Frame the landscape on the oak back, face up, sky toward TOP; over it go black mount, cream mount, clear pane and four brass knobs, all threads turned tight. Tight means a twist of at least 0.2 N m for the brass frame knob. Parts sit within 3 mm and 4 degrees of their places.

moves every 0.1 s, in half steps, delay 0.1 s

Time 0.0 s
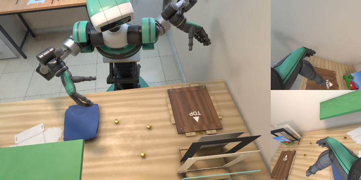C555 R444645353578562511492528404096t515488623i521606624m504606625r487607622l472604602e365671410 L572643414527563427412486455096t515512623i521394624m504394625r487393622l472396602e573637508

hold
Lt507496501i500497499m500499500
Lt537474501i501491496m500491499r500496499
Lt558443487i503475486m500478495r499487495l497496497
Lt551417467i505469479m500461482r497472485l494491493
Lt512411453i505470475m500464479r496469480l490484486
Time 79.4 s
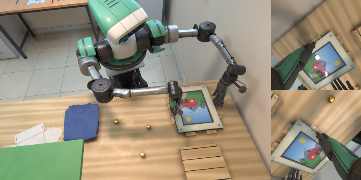C555 R559706365581556518442581507028t555604574i527642598m504651605r483639603l460623585e453659362 L589705371420557484442419503027t556396574i526360600m505348603r483357599l460377585e598662465

R487456497m500504495 L511454502m500499499r500499499
R492454500i500501499m501500500r499503498 L507454502m500498498
Ri500501498m501498502r500502499 Lm500498498
R500496500m501498503r500501499
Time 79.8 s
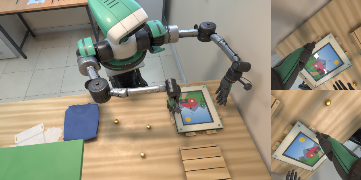C555 R557700365581556518443582507031t555604574i527644597m504655599r482643598l460623585e450656361 L591698371419557484442418503029t556396574i527357597m504347603r482355597l460377585e598661464

Rr500501499
Ri500501498
Ri500501498 L498498500
Ri500502497 Lt501501501
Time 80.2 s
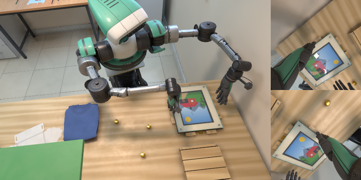C555 R557700365581556518443582507029t555604574i526642599m505654602r482645597l460623585e450656361 L591698372419556484443418503029t556396574i527357597m504347602r482355597l460377585e598661464

Lt514512507i499506507m500504503r500504504l500501501
Ri500502497 Lt523538524i498517516m501514512r501528519l501512511
Lt510567540i498526521m502530519r504579516l508549519
Lt472588544i498526518m502534518r507598478l517578495
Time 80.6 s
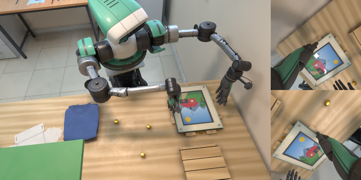C555 R557700365581556518443582507029t555604574i526641600m505654602r482645597l460623585e450656361 L591698372419556484443418503035t568407581i526363604m504352607r483362604l460379588e598661464

Lt440583528m501532511r506573450l516569467
Lt451553510i499512506m500519504r504529453l518533457
Ri501503496 Lt472524499i500508503l508506477
Lt493511497l500500493
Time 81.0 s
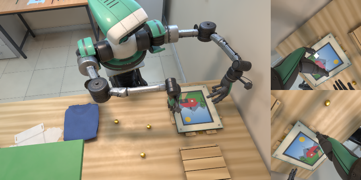C555 R557700365581556518443582507029t555604574i526641601m505654602r482645597l460623585e450656361 L591698372419556484443418503096t527502626i524389622m506391625r490460572l478460569e598661464

Lt494505498r500500498l501500497
R496498499502502500500 L498498499498500499500t495494500i500509501m500505500
R483498496504508499500 L492496494496498493500t496486501i500514501m500510500l501500498
R465496490509518496500 L484494485492496483500t498483501i500516501m500513500l500500499
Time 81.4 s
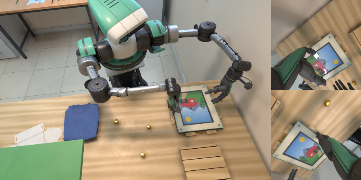C555 R556699365581555518443582508029t555604574i527641600m505654602r482645597l460623585e450656361 L591698371419557484442418504096t517510623i524396624m506394625r490460567l479461561e598661464

R440492484516530490500e419502471 L471488474485492471500t499485500i500514500m500513500
R418488477523540486500e390506469 L458484465480490460500t500487500i500514500m500513500e501490512
R405488472529548485500e373512476 L451482459476488452500t500488500i500513500m500512500e499486504
R400486471531552484500 L448480455473488447500t500493500i500506500m500512500
